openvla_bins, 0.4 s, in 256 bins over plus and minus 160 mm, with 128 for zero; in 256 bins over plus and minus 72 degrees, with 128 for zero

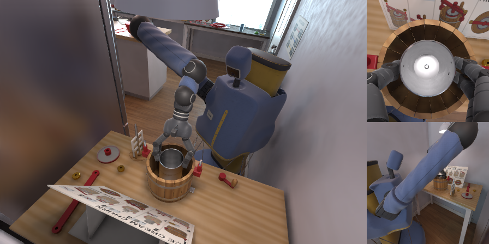R -48 151 698, -21 94 29, -95 -26 18, 91, tips 0 -59 177, 15 54 178, -15 54 178. Base. Camera 738, 8 -76 -65

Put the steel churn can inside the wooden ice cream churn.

127 134 133 128 128 128 128 128 128 128 128 128 128 128 128 128 128 128 128
